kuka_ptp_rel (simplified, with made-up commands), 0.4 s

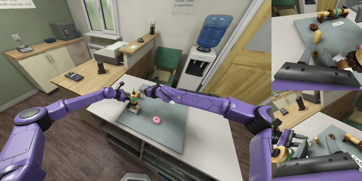R joints 98 41 77 107 34 43 49, 621 -32 170, 72 46 -52, 54 -84 -1, 61. L joints 81 44 84 87 104 31 -42, 638 72 66, 42 -70 -57, -86 -51 0, 39. Torso joints 745. Base. Camera 133 5 607, 73 5 -68, 6 -100 0

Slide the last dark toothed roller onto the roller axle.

R: PTP_REL {A1 -7.11, A2 -9.25, A3 -0.58, A4 -18.64, A5 -3.98, A6 -3.10, A7 4.31}
L: PTP_REL {A1 0.04, A2 -0.02, A3 -0.04, A4 0.02, A5 -0.06, A6 -0.02, A7 0.10}
